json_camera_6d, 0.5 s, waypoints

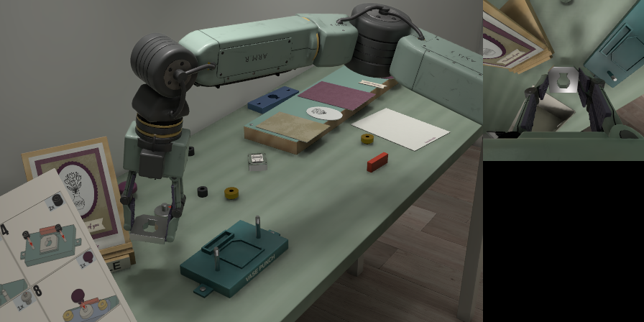R -133 88 1003, -13 87 47, 99 15 0, 51. Base. Camera 660, -4 -87 -48
{"arm": {"position": [-0.133, 0.088, 1.003], "rotation": [0.069, -0.467, 0.882, 0.989, 0.150, 0.002], "gripper": 0.051}, "base": [0.000, 0.000, 0.000]}

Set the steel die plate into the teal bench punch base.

{"arm": {"position": [-0.066, 0.081, 1.006], "rotation": [-0.486, -0.443, 0.753, 0.871, -0.179, 0.457], "gripper": 0.041}, "base": [0.000, 0.000, 0.000]}
